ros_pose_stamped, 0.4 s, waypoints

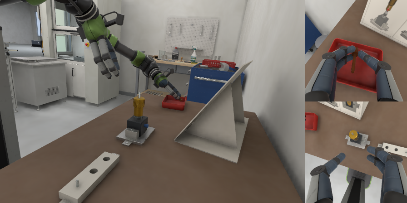R 488 33 218, 36 23 -90, 30 -95 -12, 52, tips 0 -35 145, 12 34 147, -12 34 147. L 622 463 50, 74 20 -64, 26 -97 0, 6, tips 0 12 145, 12 -10 146, -12 -11 147. Base. Camera 747 -446 296, -26 92 -30, 95 29 8
right_pose: {position: {x: 0.4879, y: 0.0331, z: 0.2185}, orientation: {x: -0.966, y: -0.137, z: -0.201, w: 0.093}}
right_gripper: {position: 0.0521}
right_thumb: {thumb_x: 0.0000, thumb_y: -0.0353, thumb_z: 0.1455}
right_index: {index_x: 0.0115, index_y: 0.0341, index_z: 0.1470}
right_middle: {middle_x: -0.0115, middle_y: 0.0337, middle_z: 0.1468}
left_pose: {position: {x: 0.6218, y: 0.4631, z: 0.0498}, orientation: {x: -0.898, y: -0.118, z: -0.421, w: 0.055}}
left_gripper: {position: 0.0061}
left_thumb: {thumb_x: 0.0000, thumb_y: 0.0122, thumb_z: 0.1448}
left_index: {index_x: 0.0115, index_y: -0.0104, index_z: 0.1461}
left_middle: {middle_x: -0.0115, middle_y: -0.0115, middle_z: 0.1466}
base: {forward: 0.0000, left: 0.0000, turn_left: 0.000}

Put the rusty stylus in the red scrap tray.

right_gripper: {position: 0.0524}
right_thumb: {thumb_x: 0.0000, thumb_y: -0.0351, thumb_z: 0.1462}
right_index: {index_x: 0.0115, index_y: 0.0345, index_z: 0.1471}
right_middle: {middle_x: -0.0115, middle_y: 0.0336, middle_z: 0.1469}
left_pose: {position: {x: 0.6216, y: 0.4630, z: 0.0326}, orientation: {x: -0.898, y: -0.118, z: -0.420, w: 0.055}}
left_gripper: {position: 0.0000}
left_thumb: {thumb_x: 0.0000, thumb_y: 0.0075, thumb_z: 0.1430}
left_index: {index_x: 0.0115, index_y: -0.0067, index_z: 0.1445}
left_middle: {middle_x: -0.0115, middle_y: -0.0082, middle_z: 0.1451}
base: {forward: 0.0000, left: -0.0001, turn_left: 0.000}
